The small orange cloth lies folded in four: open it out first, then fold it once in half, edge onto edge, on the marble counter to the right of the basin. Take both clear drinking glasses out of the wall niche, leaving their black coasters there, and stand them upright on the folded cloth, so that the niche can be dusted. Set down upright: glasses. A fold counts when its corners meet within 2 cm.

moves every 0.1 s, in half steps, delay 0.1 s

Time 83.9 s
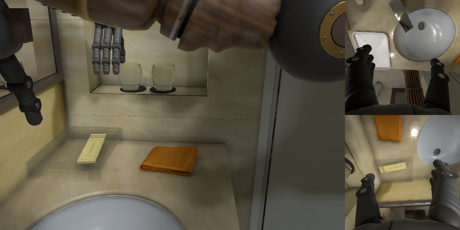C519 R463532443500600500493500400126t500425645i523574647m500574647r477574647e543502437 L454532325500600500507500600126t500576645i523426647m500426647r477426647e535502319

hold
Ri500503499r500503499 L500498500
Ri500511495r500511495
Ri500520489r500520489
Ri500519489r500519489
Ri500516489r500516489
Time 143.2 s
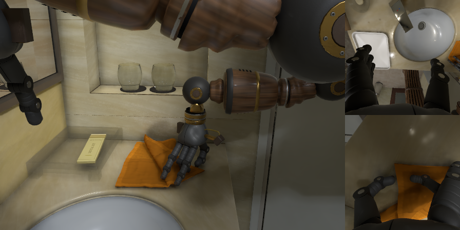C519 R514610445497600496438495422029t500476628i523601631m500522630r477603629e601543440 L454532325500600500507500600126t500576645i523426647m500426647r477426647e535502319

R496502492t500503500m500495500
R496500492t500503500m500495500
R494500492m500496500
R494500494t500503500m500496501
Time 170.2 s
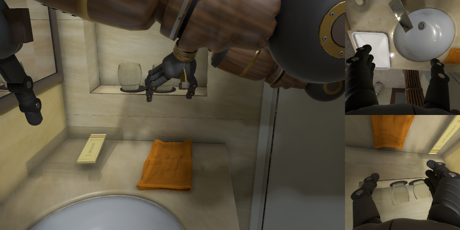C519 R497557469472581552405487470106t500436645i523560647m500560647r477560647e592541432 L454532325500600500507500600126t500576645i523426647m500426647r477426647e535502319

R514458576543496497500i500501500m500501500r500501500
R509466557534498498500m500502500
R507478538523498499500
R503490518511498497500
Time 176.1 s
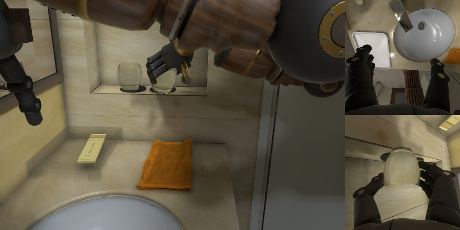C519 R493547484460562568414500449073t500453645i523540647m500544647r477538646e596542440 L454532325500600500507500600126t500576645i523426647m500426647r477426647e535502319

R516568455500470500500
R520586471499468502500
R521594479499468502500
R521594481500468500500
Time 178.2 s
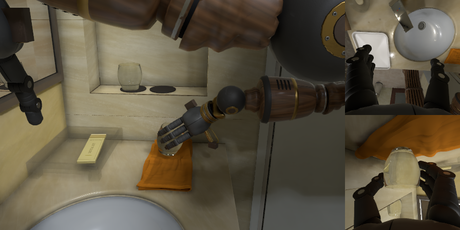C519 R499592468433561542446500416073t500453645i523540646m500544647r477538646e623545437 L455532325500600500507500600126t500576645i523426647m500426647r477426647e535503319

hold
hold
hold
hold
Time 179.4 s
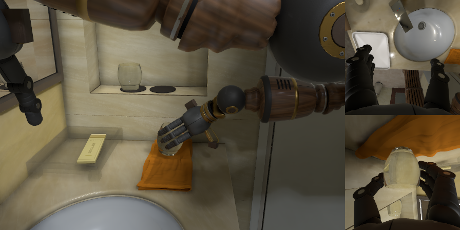C519 R499592468433561542447500416073t500453645i523540646m500544647r477538646e623545437 L454532325500600500507500600126t500576645i523426647m500426647r477426647e535503319

hold
Rt500512499m500494499r500495499
Rt500505500i500497500m500498500r500498500
Rt500499500i500501500m500501500r500501500
Rt500498500i500502500m500502500r500502500
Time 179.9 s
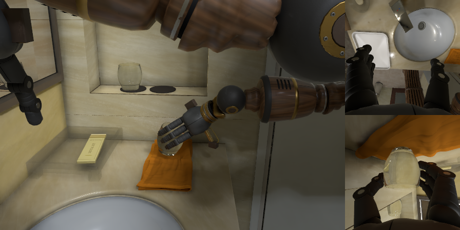C519 R499592468433561542446500416073t500453645i523540646m500544647r477538646e623545437 L454532325500600500507500600126t500576645i523426647m500426647r477426647e535503319

Rt500497500i500503500m500503500r500503500
Rt500496500i500504500m500504500r500504500
Rt500490500i500513500m500510500r500516500
Rt500489500i500514500m500510500r500518500
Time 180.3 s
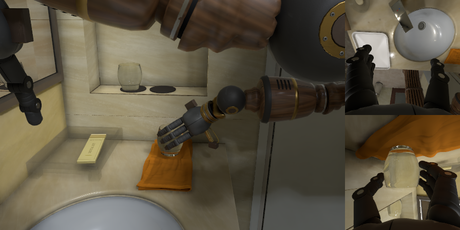C519 R499592468434562542446500416080t500450645i523544646m500547647r477542647e623545437 L454532325500600500507500600126t500576645i523426647m500426647r477426647e535503319

Rt500493500r500512500
hold
hold
hold
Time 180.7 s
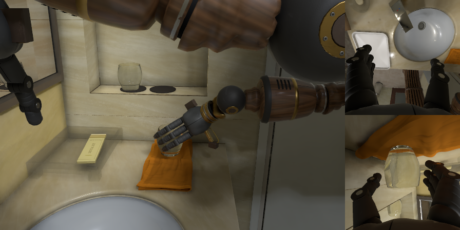C519 R499592468433561542446500416098t500441645i523557647m500557647r477558647e623545437 L454532325500600500507500600126t500576645i523426647m500426647r477426647e535503319

hold
hold
R505478497t500497500i500503500m500503500r500502500
R510454495r500503500
R511434493
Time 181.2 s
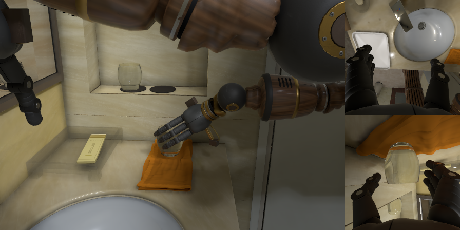C519 R500589468433561542446500416101t500440645i523559647m500558647r477559647e624545437 L454532325500600500507500600126t500576645i523426647m500426647r477426647e535503319

R508422494
R499412502500506500500
R485408514500512500500
R461420530500522500500
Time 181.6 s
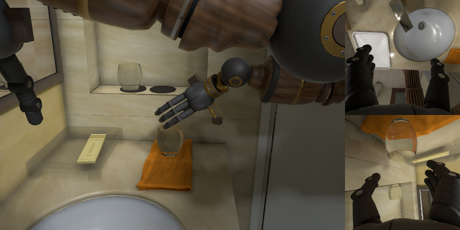C519 R501571468435562544444500417103t500438645i523560647m500560647r477560647e625545437 L454532325500600500507500600126t500576645i523426647m500426647r477426647e535502319

R444438545500532500500
R433446554500538500500
R430450556500540500500
R435452553500538500500
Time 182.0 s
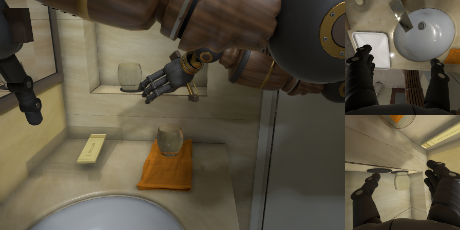C519 R488557478447562559425500433103t500438645i523560647m500560647r477560647e605544439 L454532325500600500507500600126t500576645i523426647m500426647r477426647e535503319

R443456547500532500500
R458466535500524500500
R472478523500516500500
R488488513500508500500
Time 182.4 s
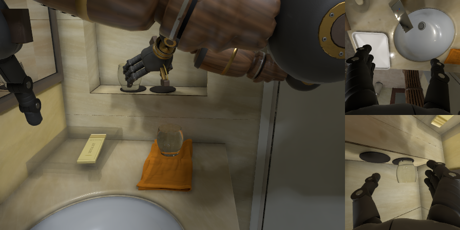C519 R477549488462562569412500452103t500438645i523560647m500560647r477560647e583537441 L454532325500600500507500600126t500576645i523426647m500426647r477426647e535503319

R497496503
hold
hold
R490506513r500499500
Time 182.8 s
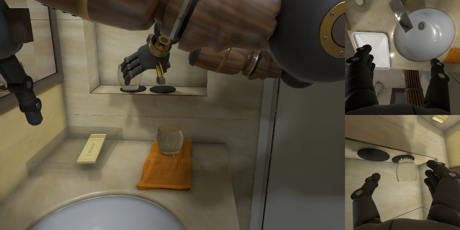C519 R476548489463562570411500454103t500438645i523560647m500560647r477560647e580535442 L454532325500600500507500600126t500576645i523426647m500426647r477426647e535503319

R477514528
R467516540
R463518545
R468514542t500501500
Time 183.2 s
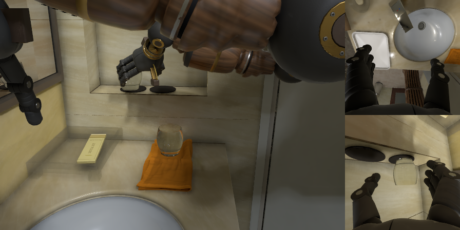C519 R470551496464562570411500454104t500438645i523560647m500560647r477560647e576533446 L454532325500600500507500600126t500576645i523426647m500426647r477426647e535503319

R475508538
R479504535
R480502536
R484502533
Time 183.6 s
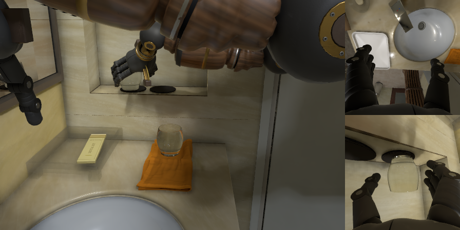C519 R465554505464562570411500454103t500439645i523560647m500560647r477560647e571528451 L454532325500600500507500600126t500576645i523426647m500426647r477426647e535503319

R486502525
R493500515
hold
hold
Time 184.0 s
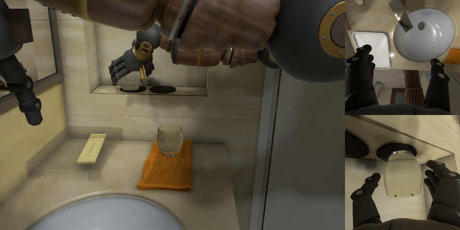C519 R462554509463562569411500453103t500439645i523560647m500560647r477560647e568525454 L454532325500600500507500600126t500576645i523426647m500426647r477426647e535503319

Rt500503500i500496500m500497500r500497500
Ri500498500m500499500r500499500
R500500500t500510501i500495501m500496501r500496501
Rt500501500i500499500m500499500r500499500
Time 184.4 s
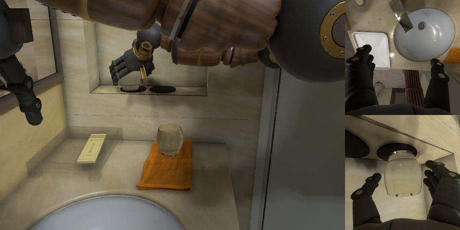C519 R462554509463562569412500453099t500441645i523558647m500558647r477558647e568525454 L454532325500600500507500600126t500576645i523426647m500426647r477426647e535503319

Rt500507500i500495500m500496500r500496500
Rt500498499i500500499m500499499r500499499
Rt500502500i500498500m500499500r500499500
Rt500499500i500497500m500498500r500498500
Rt500503500i500495500m500496500r500496500
Ri500495500
Rt500503500i500495500m500496500r500496500
Rt500503500i500495500m500496500r500496500
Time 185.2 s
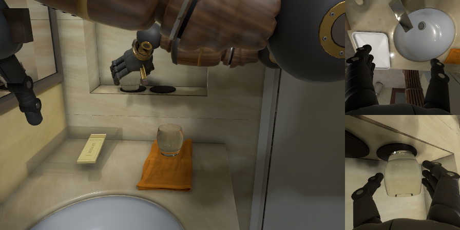C519 R462554509463562569412500453087t500447645i523550646m500552647r477552647e568525454 L454532325500600500507500600126t500576645i523426647m500426647r477426647e535503319

Ri500495500m500496500r500495500
Rt500503500i500495500m500496500r500495500
Rt500503500i500495500m500495500r500495500
Rt500504500i500495500m500501500r500495500
Rt500499500i500495500m500501500r500495500
Ri500495500r500495500
Rt500504500i500499500m500499500r500499500
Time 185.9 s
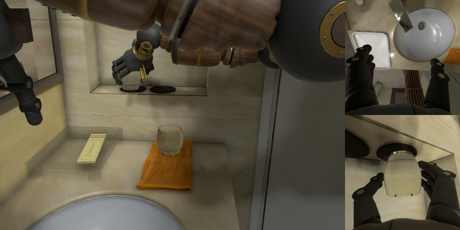C519 R462554509463562569412500453082t500449645i523540647m500549647r477543647e568525454 L454532325500600500507500600126t500576645i523426647m500426647r477426647e535503319

Rt500514500i500496500m500494500r500496500
Rt500522498i500493499m500490500r500493499
Rt500522498i500490499m500490500r500490499
Rt500522498i500488499m500488500r500488499
hold
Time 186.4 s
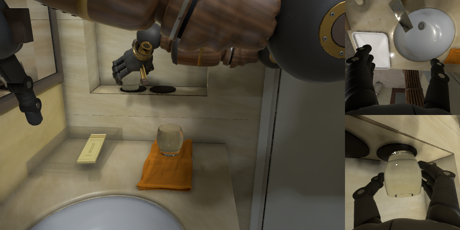C519 R462554509463562569412500453077t500452645i523540647m500547647r477542647e568525454 L454532325500600500507500600126t500576645i523426647m500426647r477426647e535503319

hold
R501482498
R504466493500498500500
R512466474500490500500
R522480450500480500500
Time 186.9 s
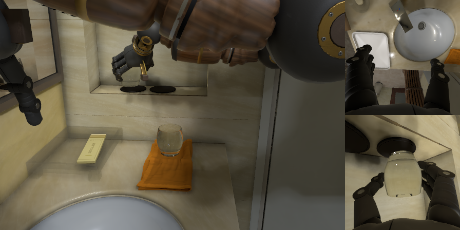C519 R463550508462562569412500452077t500452645i523540647m500547647r477542647e568525454 L454532325500600500507500600126t500576645i523426647m500426647r477426647e535503319

R530488432502474501500
R534494425502470501500
R535496423500468500500
R533498422500468500500
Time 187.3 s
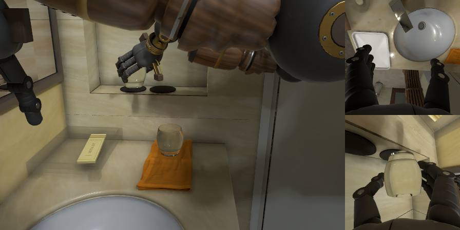C519 R469548492449562559424500435077t500452645i523540647m500547647r477542647e579534451 L454532325500600500507500600126t500576645i523426647m500426647r477426647e535502319

R535502423500466500500
R540504420500464500500
R545508418500460500500
R549512417499454502500
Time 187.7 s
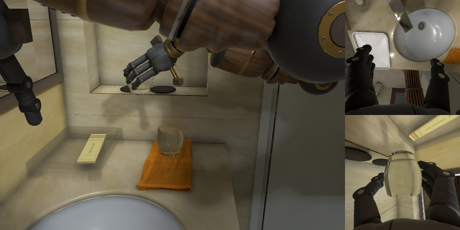C519 R477549474434562544445500417077t500452645i523540647m500547647r477542647e594541445 L454532325500600500507500600126t500576645i523426647m500426647r477426647e535502319

R553516416497452501500
R553518416498450499500
R551518415500450500500
R549522417500452500500
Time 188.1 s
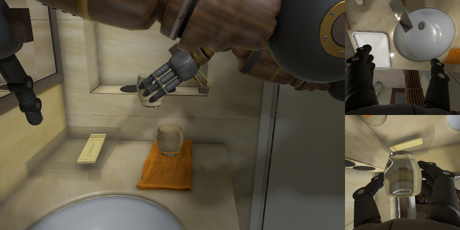C519 R488552455423562516479500402077t500452645i523540647m500547647r477542647e612544443 L454532325500600500507500600126t500576645i523426647m500426647r477426647e535502319

R545538424500456500500
R539558435500462500500
R526580456498474499500
R513594479498486499500
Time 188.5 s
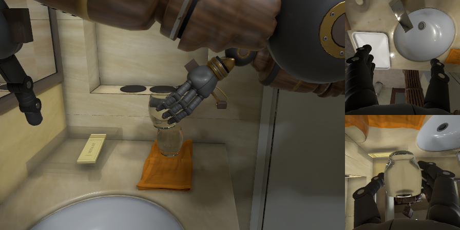C519 R497563438422562493509500400077t500452645i523540647m500547647r477542647e625545440 L454532325500600500507500600126t500576645i523426647m500426647r477426647e535502319

R506594494
R503586499
R503572499
R503556499
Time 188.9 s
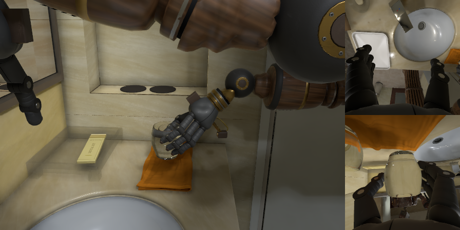C519 R498583437422562489513500401077t500452645i523540647m500547647r477542647e629545438 L454532325500600500507500600126t500576645i523426647m500426647r477426647e535503319

R502542501
R502532501
R500518500
R500504500
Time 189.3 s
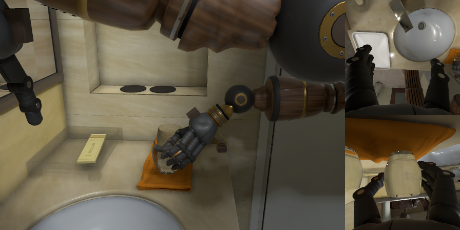C519 R498592437422562489513500401077t500452645i523540647m500547647r477542647e628545437 L454532325500600500507500600126t500576645i523426647m500426647r477426647e535503319

hold
hold
R503500499
R502504501
R500508500
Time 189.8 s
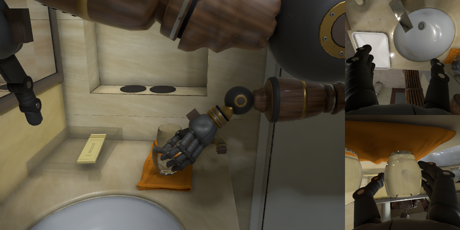C519 R498593436422562489513500401077t500452645i523540647m500547647r477542647e628545437 L454532325500600500507500600126t500576645i523426647m500426647r477426647e535503319

R500508500
R500508500
R500506500
R503506499
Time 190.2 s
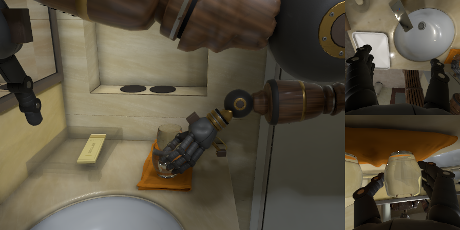C519 R498595437422562489513500401077t500452645i523540647m500547647r477542647e628545437 L454532325500600500507500600126t500576645i523426647m500426647r477426647e535503319

R503508499
R502510501
R502510501
R500498500500500500500
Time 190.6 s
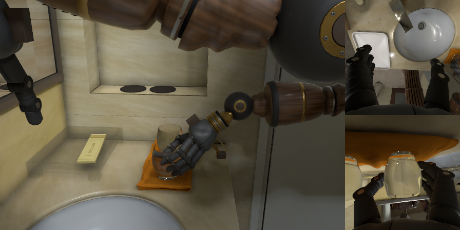C519 R498596436422561489513500401077t500453645i523539647m500547647r477542647e627545437 L454532325500600500507500600126t500576645i523426647m500426647r477426647e535502319

R500496500
hold
hold
hold
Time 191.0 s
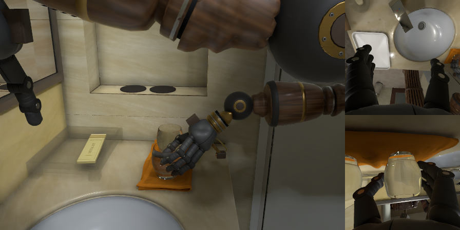C519 R498596436422561489513500401077t500452645i523539647m500547647r477542647e627545437 L454532325500600500507500600126t500576645i523426647m500426647r477426647e535503319

hold
Rt500516499i500492499m500491500r500491499
Rt500505500i500497500m500497500r500497500
R502500501t500499500i500501500m500501500r500501500
Rt500498500i500502500m500502500r500502500
Rt500497500i500503500m500503500r500503500
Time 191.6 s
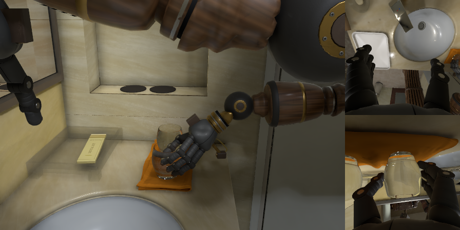C519 R498596436422561489513500401080t500451645i523540647m500548647r477544647e628545437 L454532325500600500507500600126t500576645i523426647m500426647r477426647e535503319

Rt500496500i500504500m500504500r500504500
Rt500489500i500516500m500511500r500513500
Rt500492500i500515500m500508500
Rm500504500
hold
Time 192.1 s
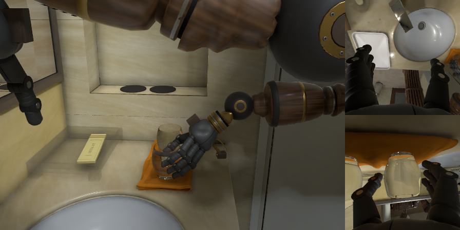C519 R498596437422561489513500401097t500443645i523553647m500557647r477554647e628545437 L454532325500600500507500600126t500576645i523426647m500426647r477426647e535503319

hold
hold
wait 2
R504478501t500497500i500504500m500503500r500503500
R508456500
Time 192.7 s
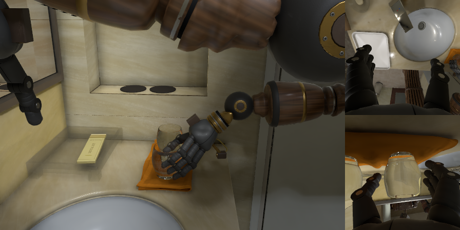C519 R498596437422561489513500401099t500441645i523557647m500558647r477557647e628545437 L454532325500600500507500600126t500576645i523426647m500426647r477426647e535503319

R512440502
R514428502
R514416502
R516412501500504500500
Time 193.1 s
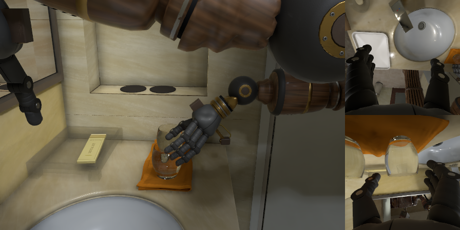C519 R500584437422561489513500401104t500439645i523560647m500560647r477560647e631545438 L454532325500600500507500600126t500576645i523426647m500426647r477426647e535502319

R527418502500514500500
R535428502500522500500
R531448501502520501500
R523466501502516501500
